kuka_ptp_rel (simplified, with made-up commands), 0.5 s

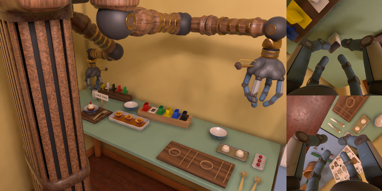R joints -19 82 87 110 -83 -96 -96, 554 -546 471, 0 0 -100, 100 9 0, 55, tips 0 -37 179, 27 0 179, 0 37 179, -27 0 179. L joints 6 52 95 78 -53 -79 28, 467 715 113, 0 0 -100, 46 -89 0, 55, tips 0 38 179, 27 0 178, 0 -37 179, -27 0 178. Torso joints 587. Base. Camera -351 -918 898, 57 70 -43, 78 -63 1

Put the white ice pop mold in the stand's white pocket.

R: GRIP(55.2)
L: PTP_REL {A1 1.00, A2 -0.60, A3 -0.54, A4 -2.09, A5 0.40, A6 0.85, A7 -0.53}
L: GRIP(55.1)
